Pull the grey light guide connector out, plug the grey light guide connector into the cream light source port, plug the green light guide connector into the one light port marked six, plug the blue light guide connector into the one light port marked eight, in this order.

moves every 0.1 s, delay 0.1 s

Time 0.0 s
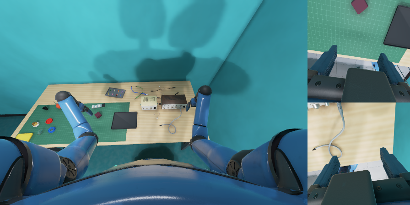C557 R584682350500600500600500502094e566647276 L369682341500600500600500502094e418639280

hold
B501501497
B503503487
L500500500 B506506475
B508508463
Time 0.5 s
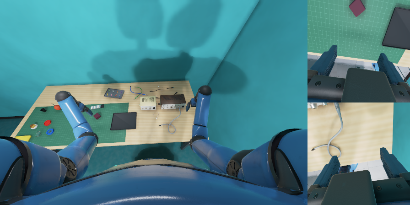C556 R584682351500600500600500502094e565647277 L369682341500600500600500502094e418639279

B511510453
R500500501 B513513443
B515515435
B516515430
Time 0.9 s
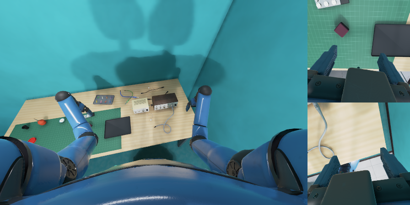C557 R584682350500600500600500502094e565647277 L369682341500600500600500502094e417639277

B517515428
B518516426
B517516427
B516515429
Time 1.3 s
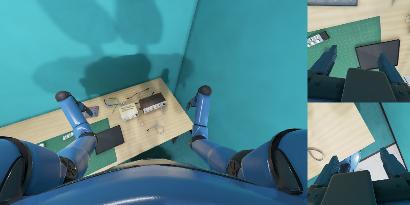C557 R584682350500600500600500502094e566647276 L369682341500600500600500502094e418639279

B515514435
B514513443
B511511451
B508508461
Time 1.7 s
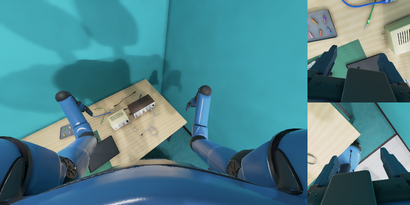C557 R584682350500600500600500502094e566647276 L369682341500600500600500502094e418639279

B506506474
B503503486
hold
hold
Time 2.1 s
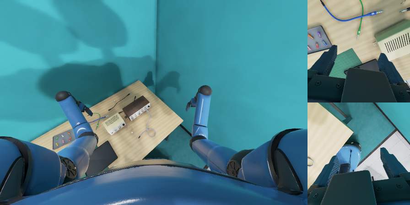C557 R584682350500600500600500502094e566647276 L369682341500600500600500502094e418639279

hold
hold
hold
hold
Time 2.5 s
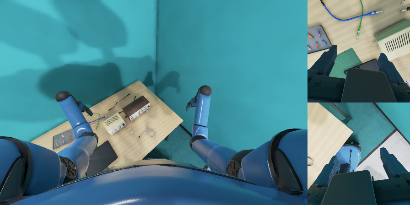C557 R584682350500600500600500502094e565647276 L369682341500600500600500502094e418639280

R500499502501500500500 L511500503500498500476
R500498504502500499500 L523500505500496500500
R501496506504500499500 L537501508500494500500
R502495509505500499500 L548501511500493500500
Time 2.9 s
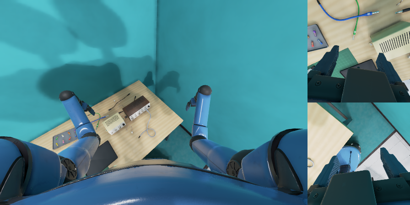C557 R584682352501600502600499502094e566647276 L376683343500600500600500506080e421640279

R503495511506500499500 L555502513500491500500
R504495513507500499500 L558503514500490500500
R504494513507500498500 L559503514500491500500
R503493513507500498500 L559502514500491499500
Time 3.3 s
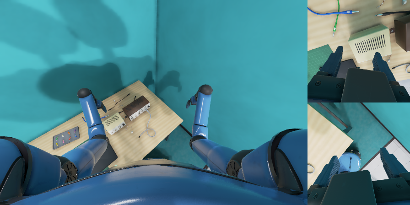C557 R586679357503599513600497502094e565647276 L404684349499600500598501521070e434645277

R502493512506500499500 L558502514500490499500
R502494510505500499500 L558503513500490499500
R502495507504500499500 L559502514500491499500
R501497505503500499500 L559502515500491500500
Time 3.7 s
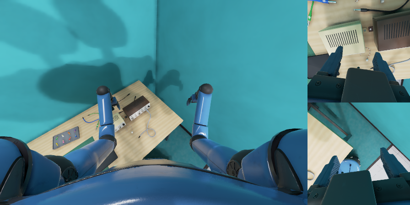C557 R587676362505598521600495501094e566647277 L430685355500600500593500536070e443646279

L559502515500490500500
L559502514501490499500
L558502514501491499500
L558502514500491499500
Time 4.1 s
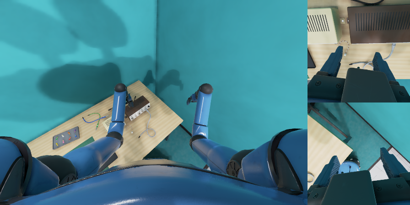C557 R587676363506597522600494501094e565647277 L457686361499600500587501549070e452644283

L559502514500490499500
L558501514501491500500
L554501513501492500500
L548501512500492499500
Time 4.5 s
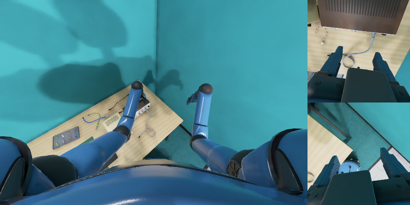C557 R587676363506597522600494501094e565647277 L479687366499600500580501560070e460640288

L536501509500494499500
L523500506501496499500
L510500503
L503500501
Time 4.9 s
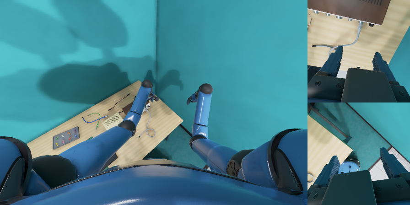C557 R587676363505597522600494501094e565647277 L494687370500600500575500566070e467634294

hold
hold
R501500500
R501504500e500504500 L500504500e500504501
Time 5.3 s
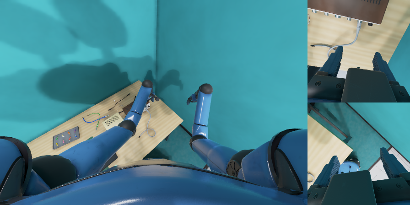C557 R587676363506597522600494501094e566647277 L494688370500600500575500566070e468634294

R500511500e500512500 L499511500e500511501
R500519499e500518499 L499519500e500518500
R500524500e500521498 L500524500e500520500
R500523500e500521499 L500524499e500520500
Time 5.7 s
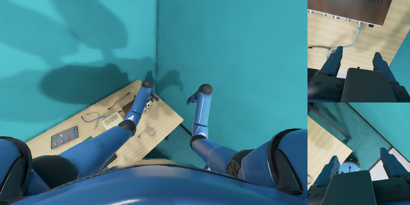C557 R587677363505597522600494501094e565646277 L494689370500600500575500566070e468633294

R500521500e500520499 L500521500e500519500
R500519500e500519500 L500518500500500500500e500519501
R500518500e500520500 L500517500e500519501
R500518500e500520500 L500518500e500520500
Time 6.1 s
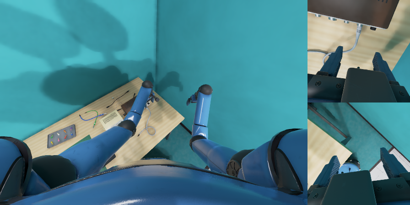C557 R587678363505597522600494501094e565647276 L494689370500600500575500566070e468634294

R500518500e500520500 L500519500e500520500
R500514500e500520501 L500515499e500520500
R500507500e500513502 L500507499e500514500
hold
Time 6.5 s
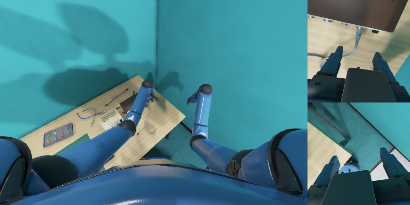C557 R587676363506597522600494501094e566647277 L494687369500600500575500566070e468634294

L500500500
hold
hold
L495506503500500500461
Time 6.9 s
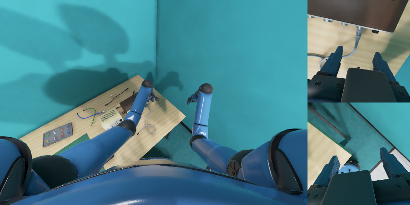C557 R587676363506597522600494501094e566647277 L494687370500600500575500566070e468634294

L490512507500501500500
L487518509
L487522509500501500500
L491523506
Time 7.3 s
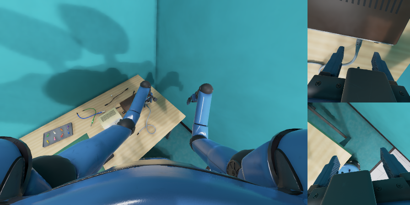C557 R587676363506597522600494501094e566647277 L489695373500600500576500565050e466633297

L497521502
L500516500
L500510500
hold
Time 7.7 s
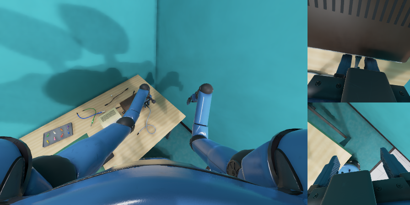C557 R587676363506597522600494501094e566647277 L488702374500600500576500565031e466632298

hold
L500500500500501500469
hold
L500500500500500500500
L500500499
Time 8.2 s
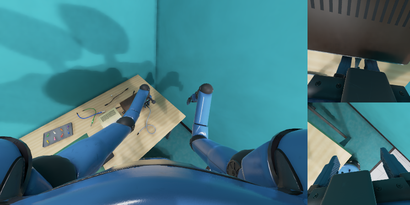C557 R587676363506597522600494501094e566647277 L488703374500600500577500564030e466631298

hold
hold
hold
hold
L505499493
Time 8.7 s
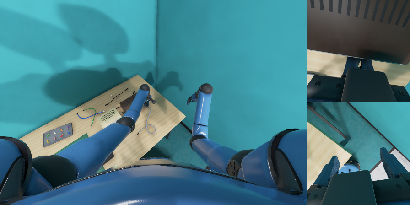C557 R587676363506597522600494501094e566647277 L488703374500600500576500565013e466632298

L510499488
L514499483
L515499481
L514499483
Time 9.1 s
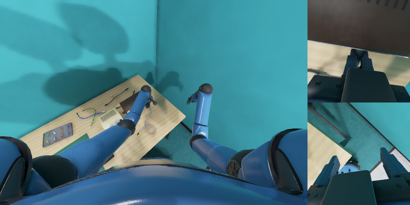C557 R587676362506597522600494501094e566647276 L491703370500600500576500565013e467634294

L511500487
L506500493
hold
R499500500
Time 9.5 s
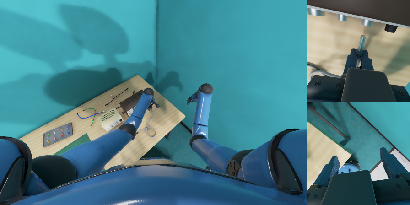C557 R587676363505597522600494501094e565647277 L495703365500600500576500565013e467637290

hold
hold
hold
hold
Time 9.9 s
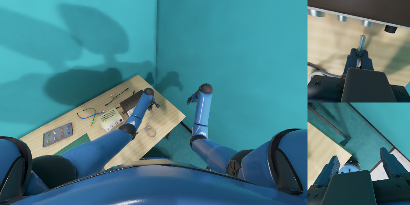C557 R587676363506597522600494501094e566647277 L496703365500600500576500565013e468637290

L501499500
hold
hold
hold
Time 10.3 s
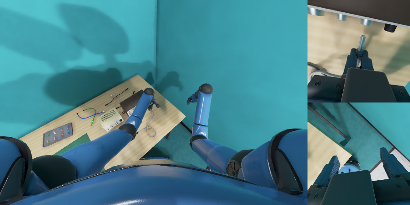C557 R587676363506597522600494501094e566647277 L496703365500600500576500565013e468637290

L493493494
L486486487
L476480479
L468476472
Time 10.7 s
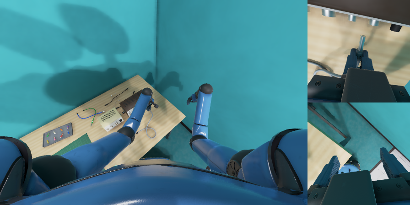C557 R587676362505597522600494501094e565647277 L492698361500600500576500565013e466640286

L461477466
L458481463
L456488461
L455495460
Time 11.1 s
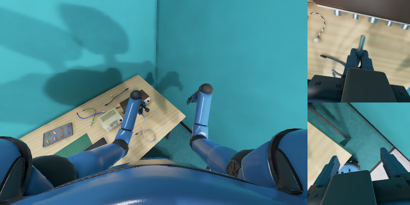C557 R587676363505597522600494501094e566647277 L474689347501600501576499565013e457648272

L455501460
L455507461
L456514462
L459519465
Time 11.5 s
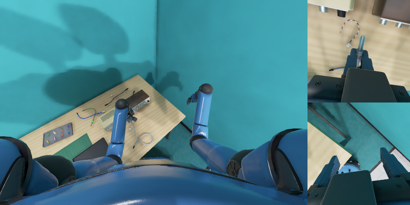C557 R587676363505597522600494501094e566647277 L452691327501600500576499565013e449654250

L468520472
L476519480
L483516491
L489512499
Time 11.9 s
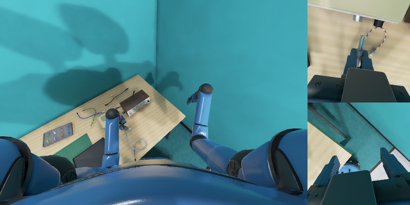C557 R587676363505597522600494501094e566647277 L441699319500600500576500565013e449654241

L494506502
hold
hold
hold
L497504499
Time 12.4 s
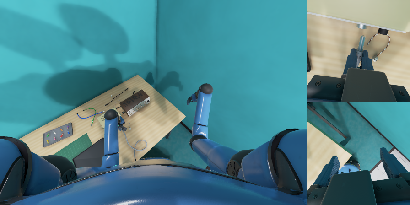C557 R587676363506597522600494501094e566647277 L439701319500600500576500565013e449654241

L494508500
L494507501
L495503503
L496500503
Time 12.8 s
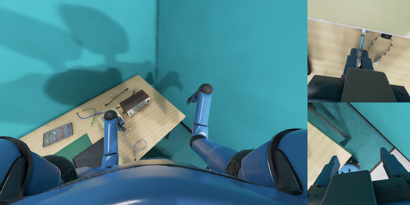C557 R587676363506597522600494501094e566647277 L437704320500600500576500565013e449654241

L497499503
L497500503
L497500503
hold
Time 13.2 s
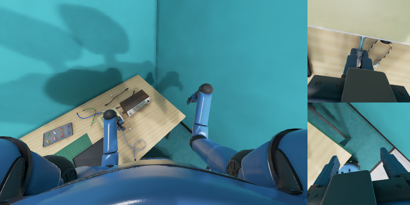C557 R587676363505597522600494501094e565647277 L436704321500600500577500564013e449654243

hold
hold
hold
L497499502
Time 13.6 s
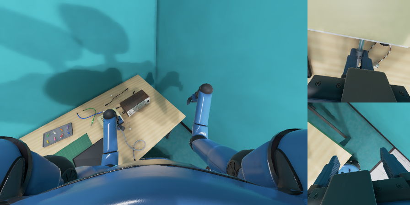C557 R587676363506597522600494501094e566647277 L435704321500600500576500564013e449654243

L495499505
L493499507
L493499507
L492499508501500501500
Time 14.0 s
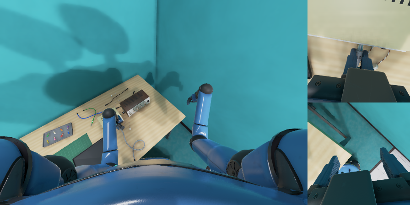C557 R587676363505597522600494501094e565647277 L433704324501600500576500564013e448654246

L492499508
L490499510
L489499512
hold
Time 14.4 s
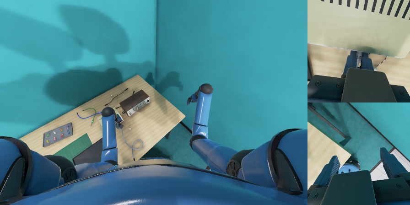C556 R587676363505597522600494501094e565647278 L431704326501600500577500564013e446654250

hold
L496499503
L498499501
L499499500
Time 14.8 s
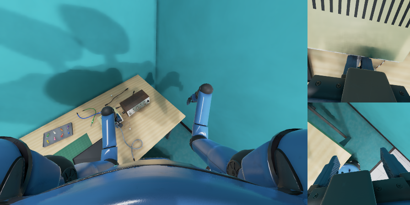C557 R587676363505597522600494501094e565647277 L431704327501600499577500564013e447654249

L500499499
hold
hold
L499499499500500501513
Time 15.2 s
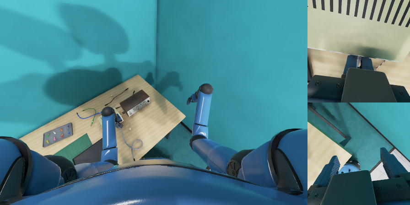C557 R587676362506597522600494501094e566647277 L431704326500600500577500564013e448654248

hold
hold
L500499499501500500500
hold
